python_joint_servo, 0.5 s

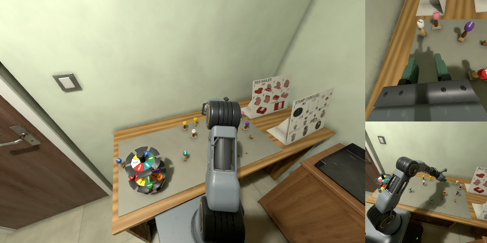R joints 26 41 88 -84 40 -66, 568 -378 129, 22 -81 -54, -96 -26 -1, 38. Torso joints 489. Base. Camera 18 136 674, 70 -27 -66, -37 -93 0
arm.servo_j([0.451, 0.720, 1.533, -1.464, 0.690, -1.153])
arm.gripper.move(0.038)
torso.move(0.489)
base.move(0.000, 0.000, 0.000)

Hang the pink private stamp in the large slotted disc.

arm.servo_j([0.688, 0.922, 1.202, -1.553, 0.423, -1.326])
